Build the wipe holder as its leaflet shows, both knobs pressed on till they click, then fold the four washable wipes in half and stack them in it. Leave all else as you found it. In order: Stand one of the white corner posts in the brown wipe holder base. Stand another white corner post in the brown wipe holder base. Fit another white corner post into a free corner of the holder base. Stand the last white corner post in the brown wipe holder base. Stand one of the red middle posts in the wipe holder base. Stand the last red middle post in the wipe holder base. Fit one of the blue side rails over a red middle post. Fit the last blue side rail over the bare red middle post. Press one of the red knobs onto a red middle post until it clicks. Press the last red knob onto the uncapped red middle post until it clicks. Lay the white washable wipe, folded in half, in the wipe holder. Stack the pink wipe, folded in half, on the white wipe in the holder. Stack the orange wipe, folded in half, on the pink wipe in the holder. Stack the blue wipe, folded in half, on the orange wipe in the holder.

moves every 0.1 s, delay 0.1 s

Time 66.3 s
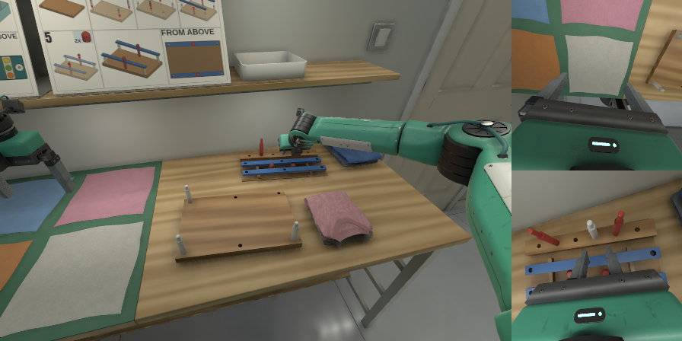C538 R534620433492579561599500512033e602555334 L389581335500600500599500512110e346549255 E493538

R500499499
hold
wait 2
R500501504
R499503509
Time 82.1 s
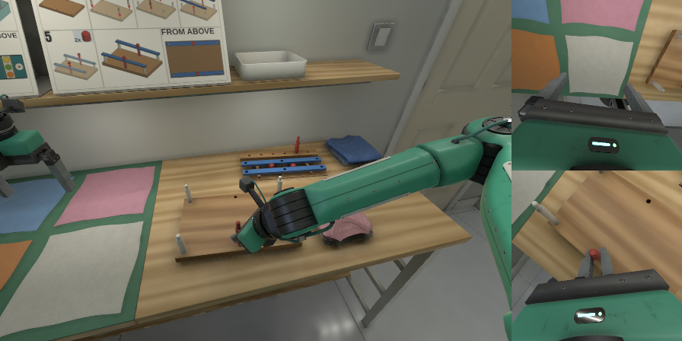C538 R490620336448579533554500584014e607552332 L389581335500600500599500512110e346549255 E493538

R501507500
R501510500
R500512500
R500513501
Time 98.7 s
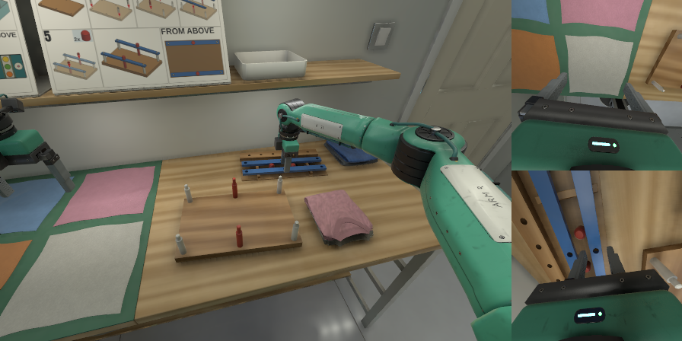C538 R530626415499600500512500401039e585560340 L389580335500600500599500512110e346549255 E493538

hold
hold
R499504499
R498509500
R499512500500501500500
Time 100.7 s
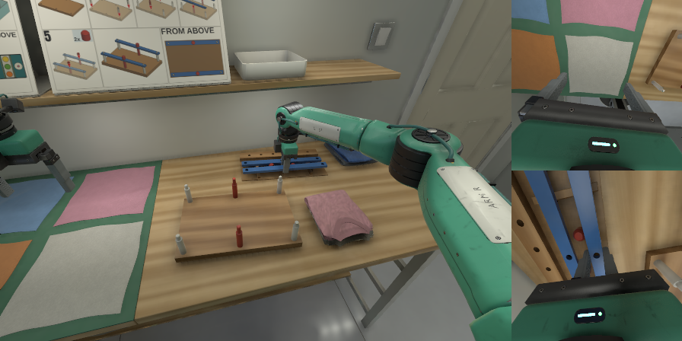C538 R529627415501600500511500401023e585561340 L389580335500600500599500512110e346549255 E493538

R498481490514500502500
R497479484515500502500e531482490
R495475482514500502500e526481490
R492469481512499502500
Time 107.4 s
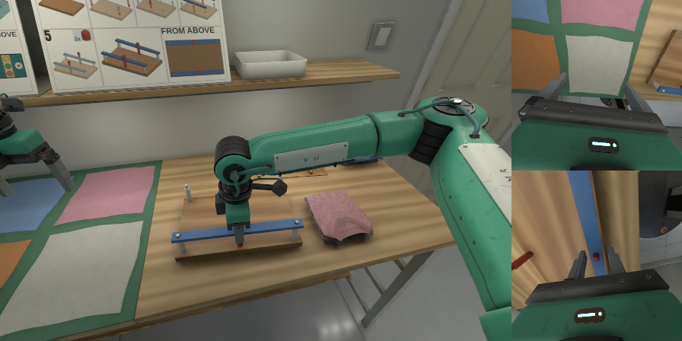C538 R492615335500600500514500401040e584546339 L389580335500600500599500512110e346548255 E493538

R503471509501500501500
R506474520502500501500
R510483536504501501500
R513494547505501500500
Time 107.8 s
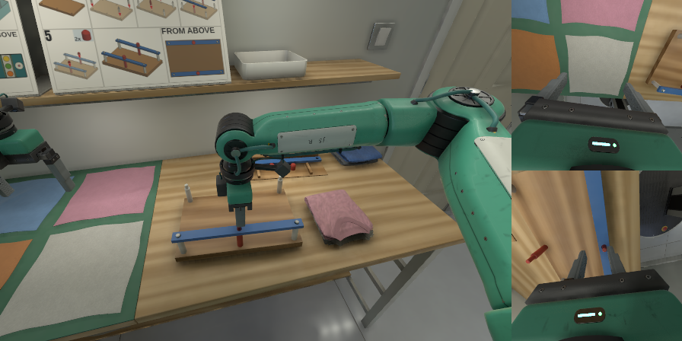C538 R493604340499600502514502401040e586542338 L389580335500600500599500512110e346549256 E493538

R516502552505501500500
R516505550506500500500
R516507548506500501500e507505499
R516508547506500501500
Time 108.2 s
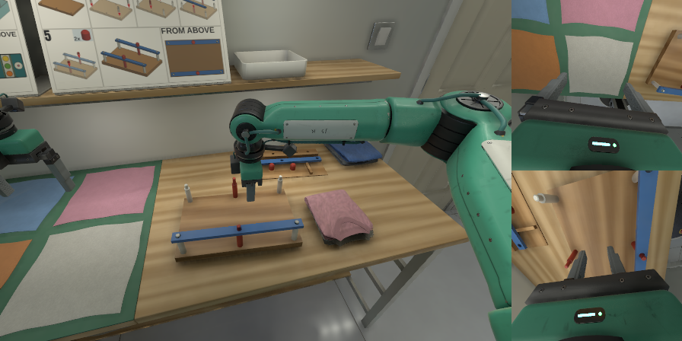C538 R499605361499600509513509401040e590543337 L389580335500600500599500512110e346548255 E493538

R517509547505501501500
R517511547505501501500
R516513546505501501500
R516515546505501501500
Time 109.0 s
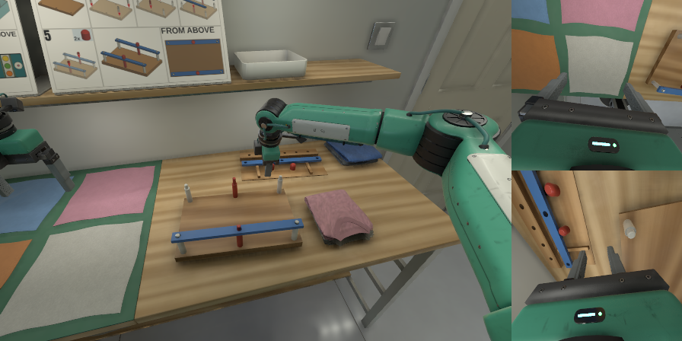C538 R513616400497598520511520403040e592551338 L389580335500600500599500512110e346548255 E493538

R534513536497500500500
R533512535495500500500
R524510536492500499500
R515508536491500498500
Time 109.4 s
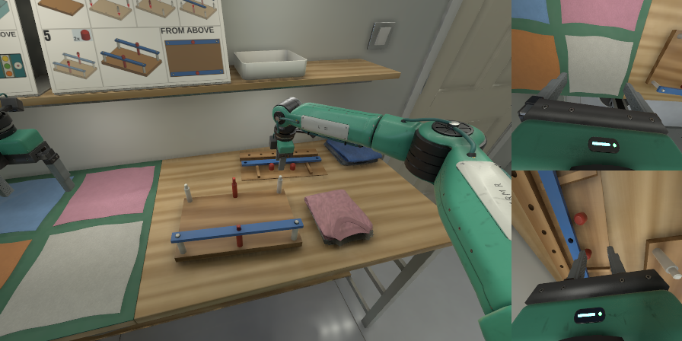C538 R526622416497599514511514402040e590557339 L389580335500600500599500512110e346549255 E493538

R506506532491500499500
R502504524492500499500
R500501513495500499500
R500499503
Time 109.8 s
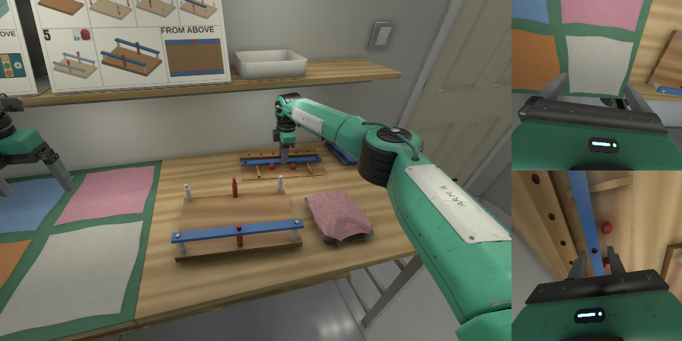C538 R528625428499600500511501401040e569562342 L389580335500600500599500512110e346548255 E493538

hold
hold
hold
hold
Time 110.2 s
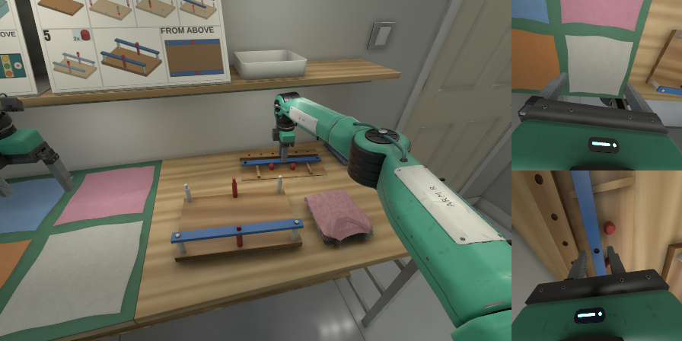C538 R528625429500600500511500401040e563563342 L389580335500600500599500512110e346548255 E493538

hold
R500499497
hold
hold
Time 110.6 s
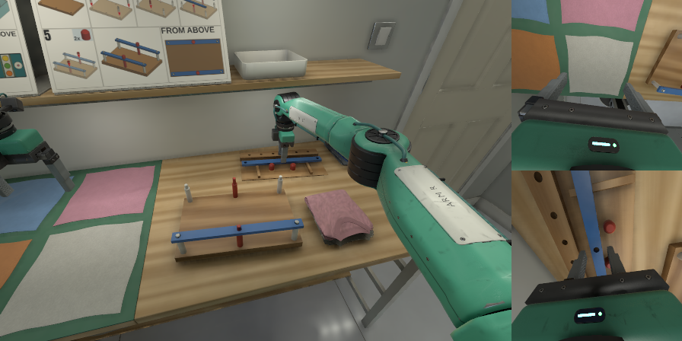C538 R528625429500600500511500401040e563563342 L389580335500600500599500512110e346548255 E493538

R502505498
R502511498
R502514498
R501511498
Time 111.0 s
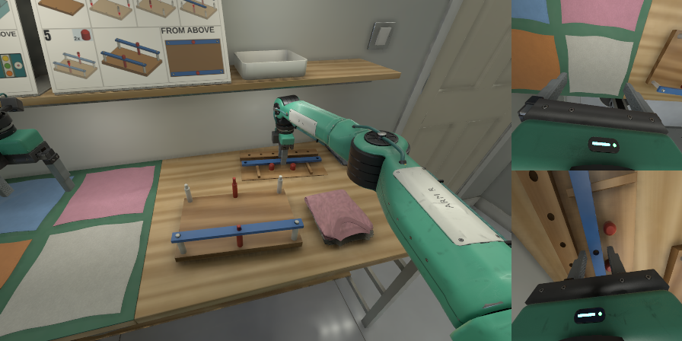C538 R528628429500600500511500401040e563564342 L389580335500600500599500512110e346548255 E493538

R501506498
hold
hold
R501499498500500500460
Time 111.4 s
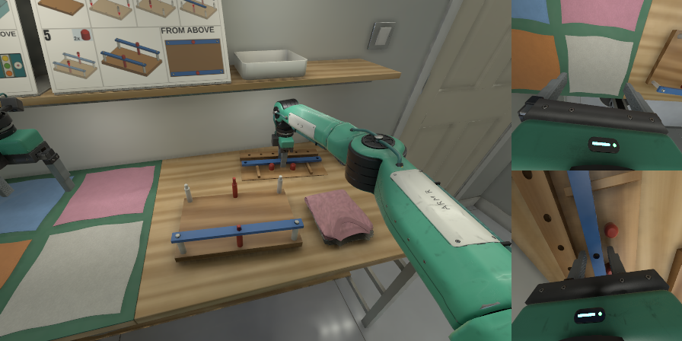C538 R528630429500600500511500401040e563566342 L389580335500600500599500512110e346548255 E493538

hold
hold
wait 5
R503499497
hold
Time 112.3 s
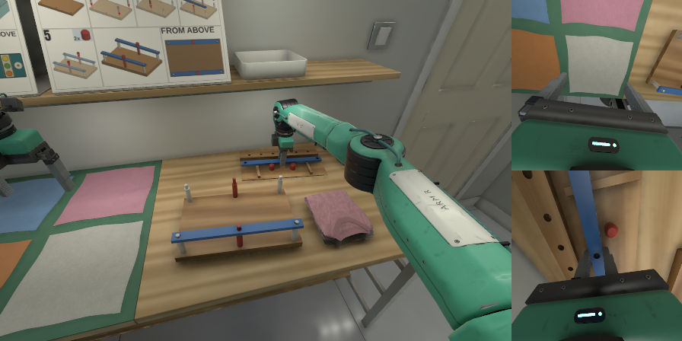C538 R528630429500600500511500401023e562566342 L389580335500600500599500512110e346548255 E493538

hold
hold
hold
R501494498
R501489498
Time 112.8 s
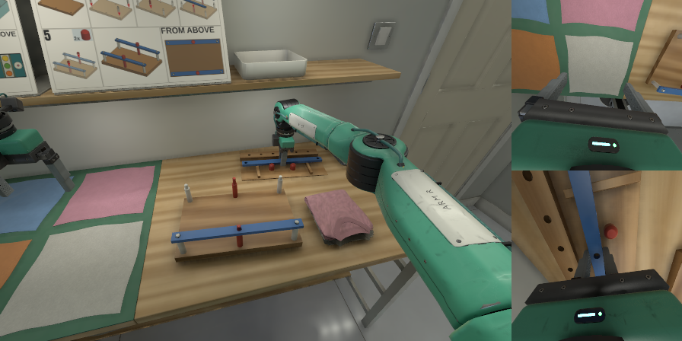C538 R528630429500600500511500401023e563565342 L389580335500600500599500512110e346548255 E493538

R501485497
R501484495501500500500
R502486489504500500500
R502491481507500501500
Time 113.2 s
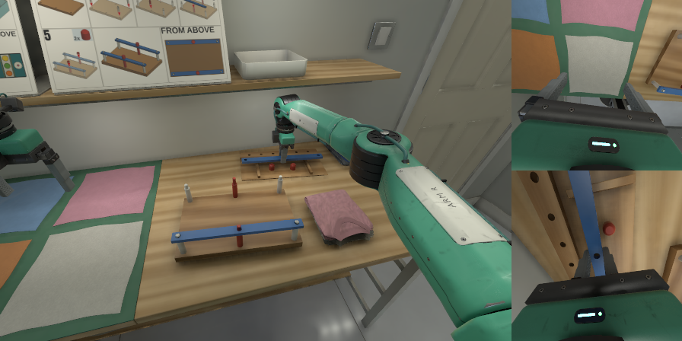C538 R528626428500600501511501401023e566563342 L389580335500600500599500512110e346548255 E493538

R501495476508500502500
R497492473508500502500e540486493
R491488470508500501500e531485493
R485484469508500501500
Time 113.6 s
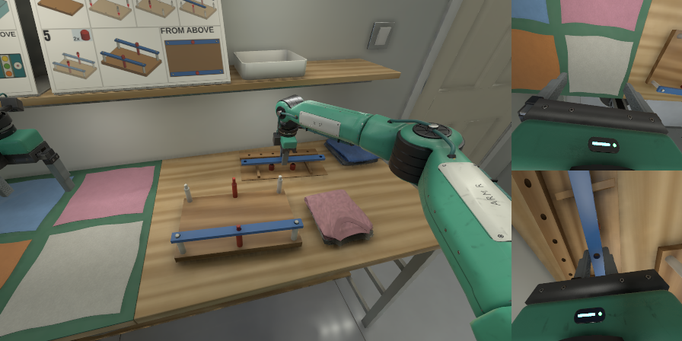C538 R528623420499599511511512401023e585558340 L389580335500600500599500512110e346548255 E493538

R482482472507500501500
R480477476506500501500
R480474479505499501500
R478472481504499501500
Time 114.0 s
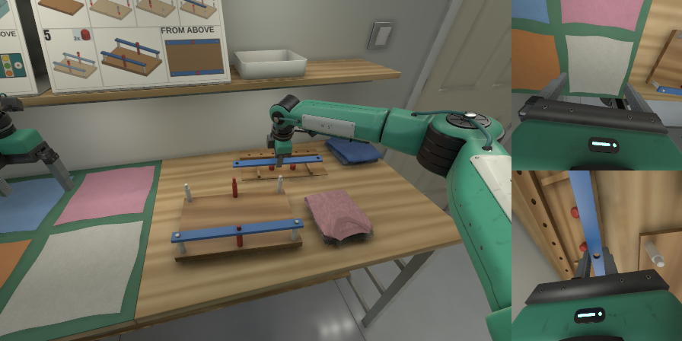C538 R521615409498597522511522403023e594551337 L389580335500600500599500512110e346548255 E493538

R477474483503499500500
R475481482
R474488480500499500500
R473494477496499500500
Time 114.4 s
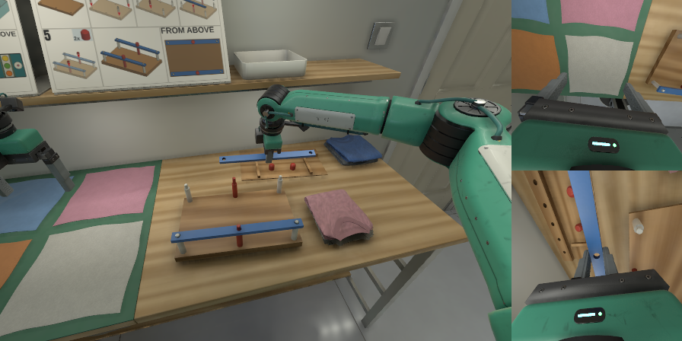C538 R511605401497596527512527404023e591545337 L389580335500600500599500512110e346548255 E493538

R472497475492499499500
R471499474489500499500
R470500472488500499500
R471501472488500499500
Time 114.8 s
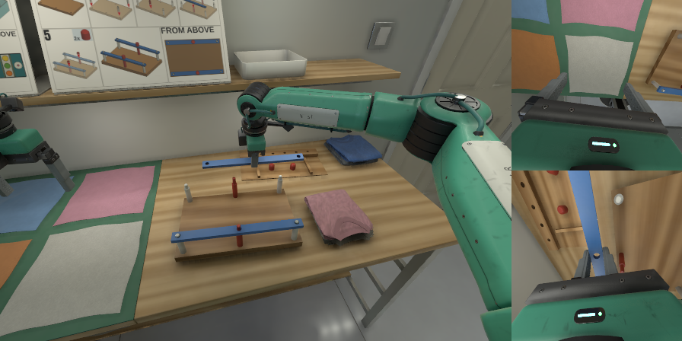C538 R499604391498598517513517402023e583544339 L389580335500600500599500512110e346548255 E493538

R474502473490499499500
R480505477492499499500
R486507483495499500500
R493506490497500500500
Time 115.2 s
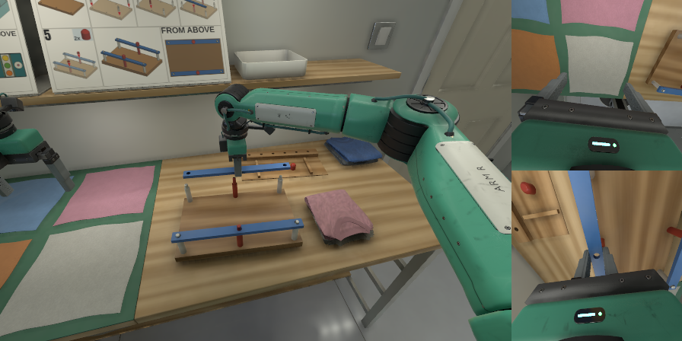C538 R488605381500600503514503401023e573546340 L389580335500600500599500512110e346548255 E493538

hold
hold
hold
hold
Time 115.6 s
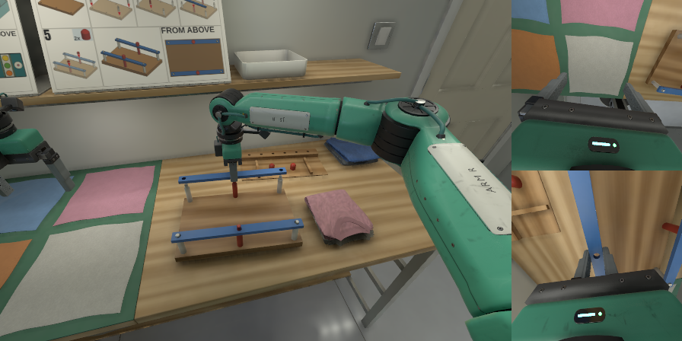C538 R486607378500600500514500401023e571547341 L389580335500600500599500512110e346548255 E493538

hold
R501498500
hold
R501499500
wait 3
R501500499
R501503500
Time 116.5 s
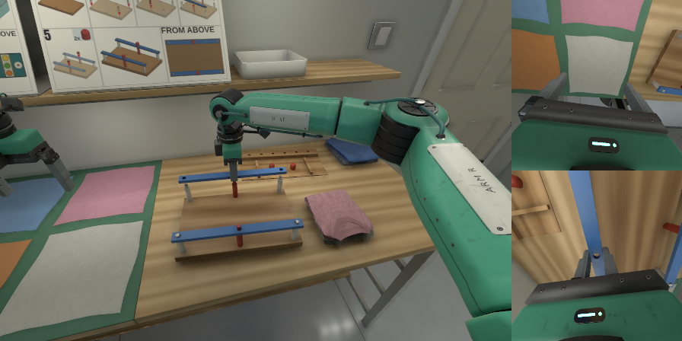C538 R486607379500600500514500401023e571547341 L389580335500600500599500512110e346548255 E493538

R501505500
R501505499
R501504499
R502505499
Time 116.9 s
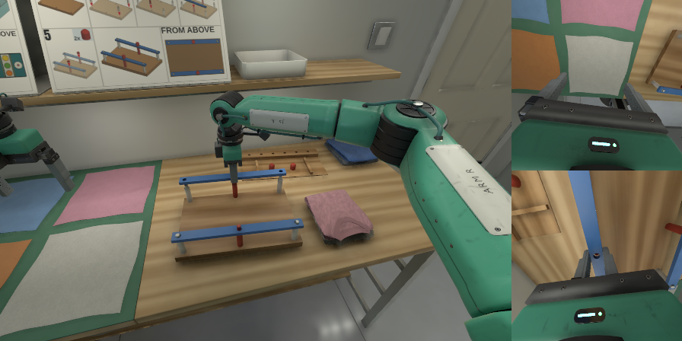C538 R486609379500600500514500401023e571548341 L389580335500600500599500512110e346548255 E493538

R502505499
R501505499
R501505499
R501505499
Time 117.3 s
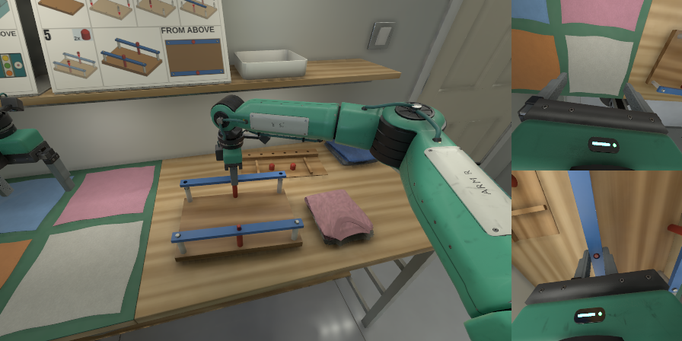C538 R486611379500600500514500401023e571549341 L389580335500600500599500512110e346548255 E493538

R501505499
R501505499
R501505499
R501504499
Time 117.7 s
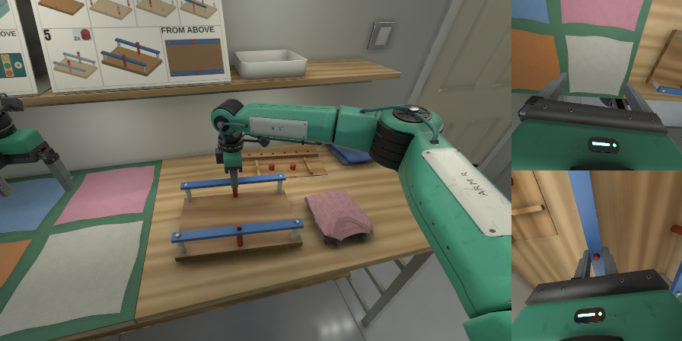C538 R486614379500600500514500401023e571551341 L389580335500600500599500512110e346548255 E493538

R501502499
hold
hold
R501499499
hold
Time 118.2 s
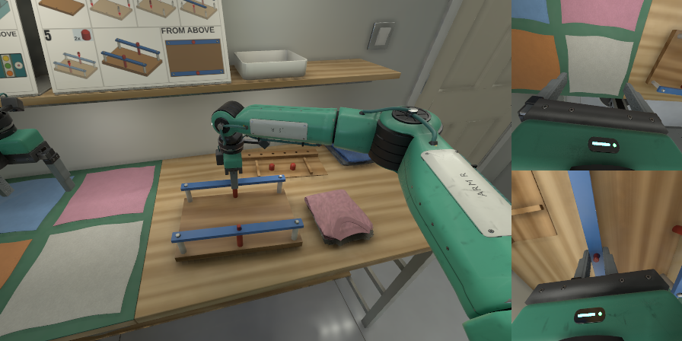C538 R486615379500600500514500401023e571551341 L389580335500600500599500512110e346548256 E493538

hold
hold
R501499499500500500517
hold
hold
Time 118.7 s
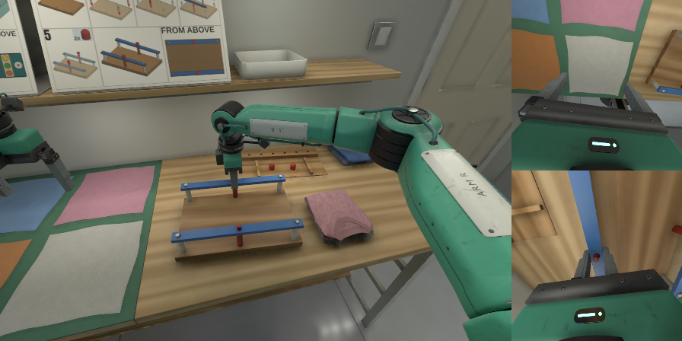C538 R486615379500600500514500401025e571551341 L389580335500600500599500512110e346548255 E493538

hold
hold
hold
R502490499
R502481500502500500500
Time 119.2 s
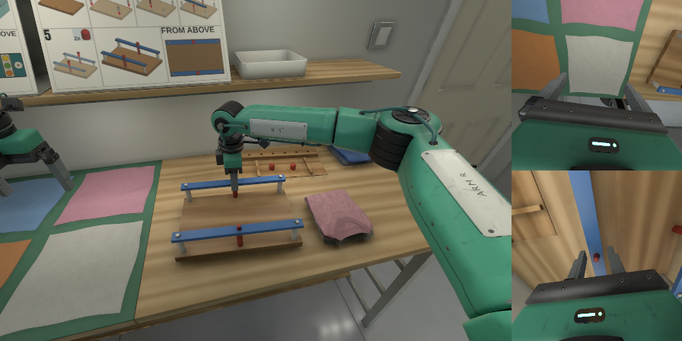C538 R486615379500600500514500401040e571551341 L389580335500600500599500512110e346548255 E493538

R505475506506500501500
R509477514510500501500
R519487528514501502500
R528499538516501502500
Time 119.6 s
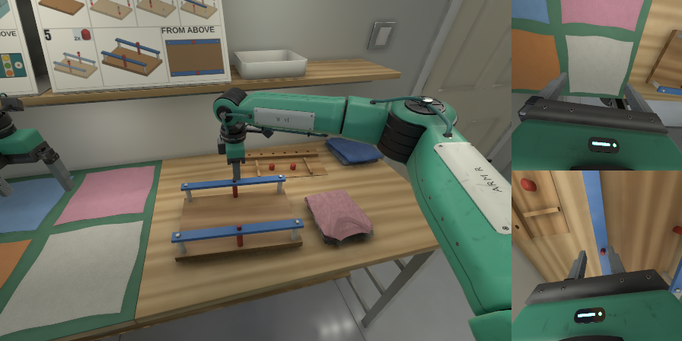C538 R488606383499600510514510402040e574546341 L389580335500600500599500512110e346548255 E493538

R534510539511500502500
R533516532504500501500
R531522527
R529525525499501500500
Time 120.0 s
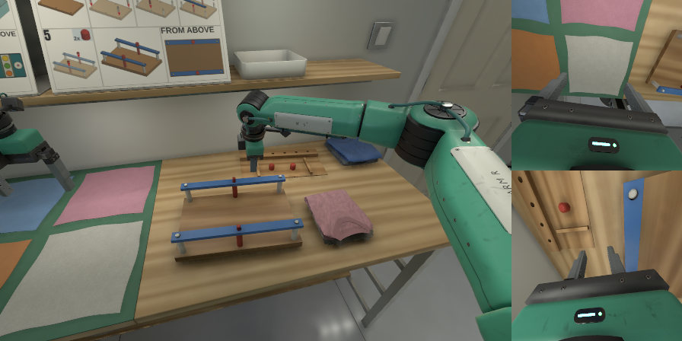C538 R501611398497598522513522403040e582548340 L389580335500600500599500512110e346548255 E493538

R530525527496501500500
R529522529493500499500
R525518533490500499500
R520514534489500498500
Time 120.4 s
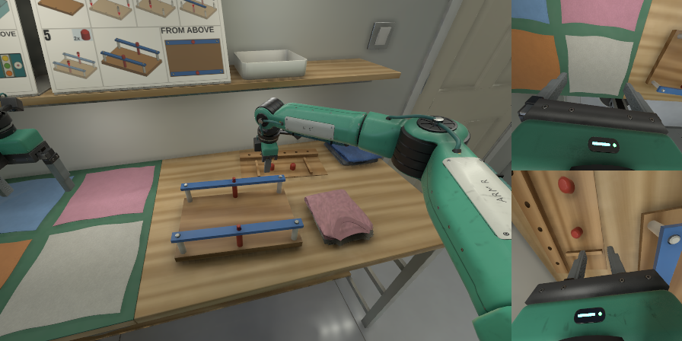C538 R512621410498599514513515402040e584555340 L389580335500600500599500512110e346548255 E493538

R514509528490500498500
R508504520492500499500
R504501509
R502499502499500500500
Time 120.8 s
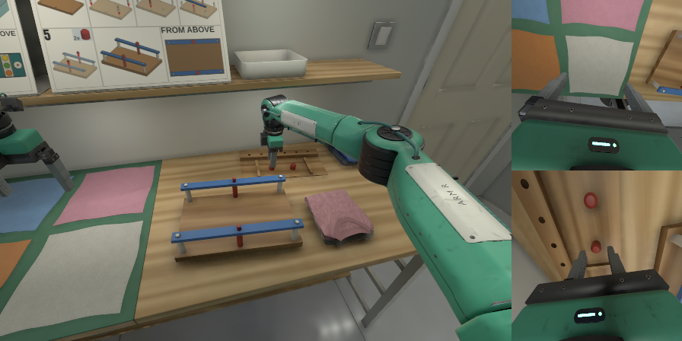C538 R517625421500600500513500401040e569561342 L389580335500600500599500512110e346548255 E493538

hold
hold
hold
hold
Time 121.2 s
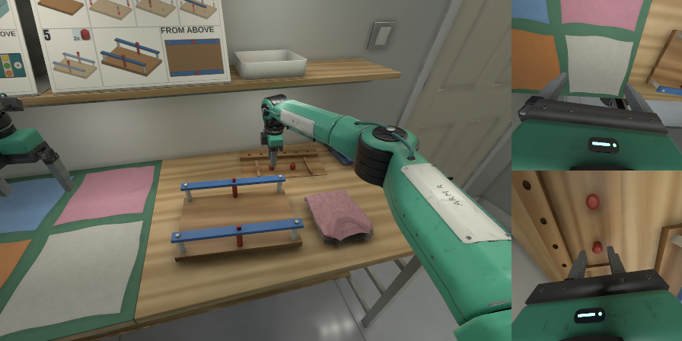C538 R517625422500600500513500401040e566561342 L389580335500600500599500512110e346548255 E493538

R500499498
R500499498
R500499498
hold
hold
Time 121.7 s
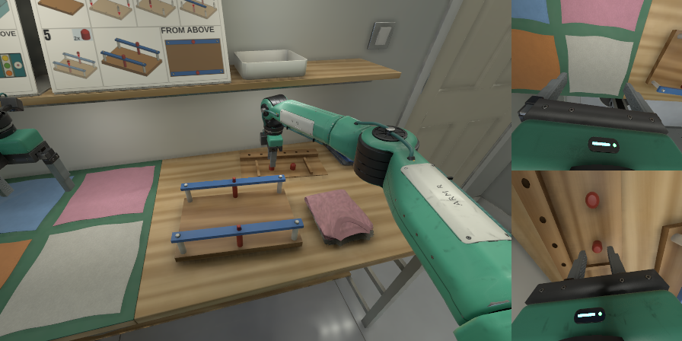C538 R517625422500600500513500401040e566561342 L389580335500600500599500512110e346548255 E493538

hold
R502505498
R503511498
R503514498
R502513498
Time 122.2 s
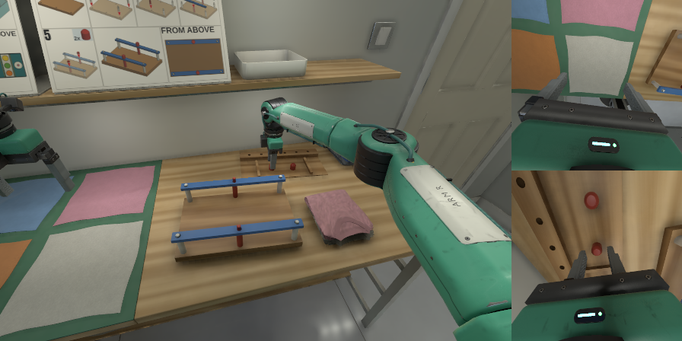C538 R517628421500600500513500401040e567562342 L389580335500600500599500512110e346548255 E493538

R501508498
R501502499500500500500
hold
R501499498500500500460
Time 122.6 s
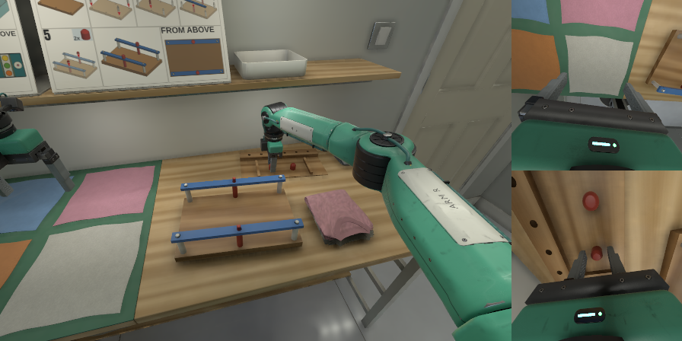C538 R518631421500600500513500401040e567564342 L389580335500600500599500512110e346548255 E493538

hold
hold
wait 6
R502498499
hold
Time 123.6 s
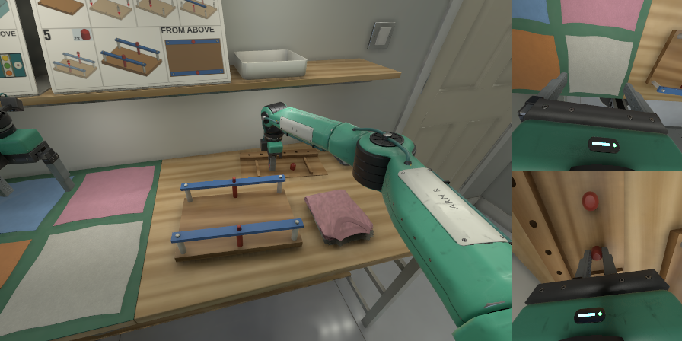C538 R518631421500600500513500401021e567564342 L389580335500600500599500512110e346548255 E493538

hold
hold
R501488497501500500500
R500477494504500501500
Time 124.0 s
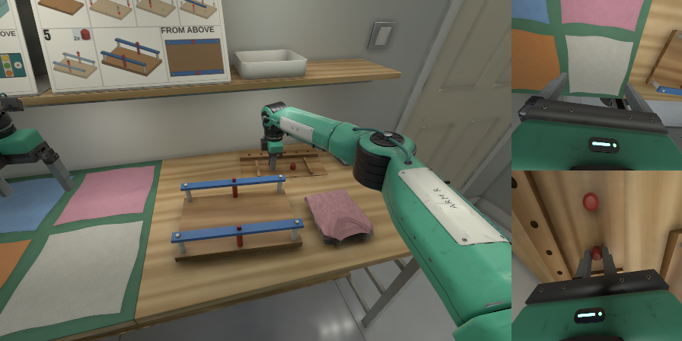C538 R518631421500600500513500401021e567564342 L389580335500600500599500512110e346548255 E493538

R495471486509500501500
R490473475513500502500
R486473467513500502500
R484471462511500502500
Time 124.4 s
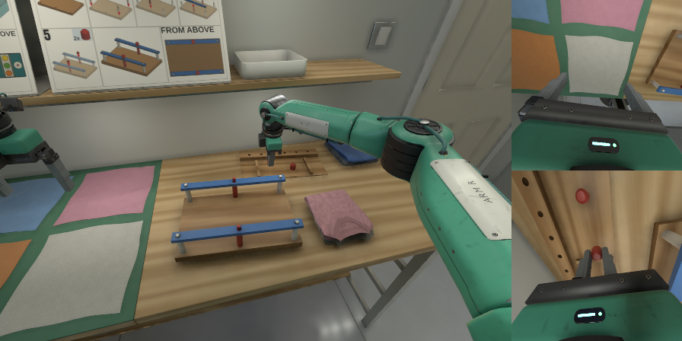C538 R515620414498599514513515402021e579557341 L389580335500600500599500512110e346548255 E493538

R484469462508500501500e519475493
R486467463505500501500e512476494
R488473462
R489483459499500500500
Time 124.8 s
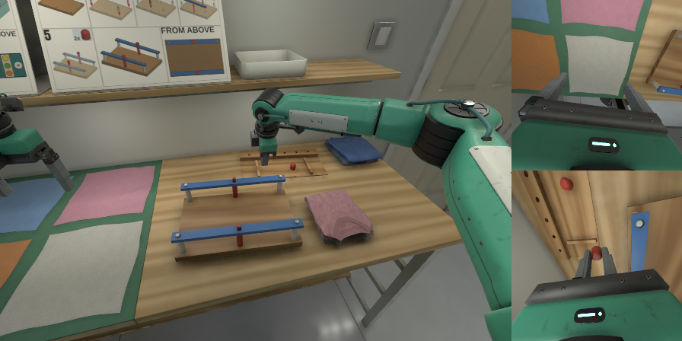C538 R508607399497597525512525404021e589547338 L389580335500600500599500512110e346548255 E493538

R490490455496500500500
R489494451493500499500
R489496448491500499500
R489497447491500499500
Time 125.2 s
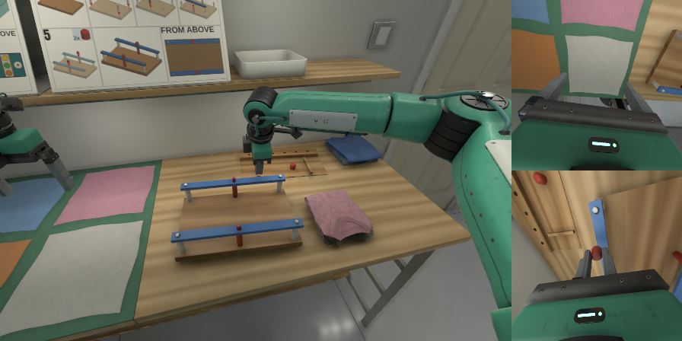C538 R503603380498598519512519403021e592543336 L389580335500600500599500512110e346548255 E493538

R489498448491500499500
R488499449492500499500e491497502
R487501450492500499500e490496502
R486501449492500499500
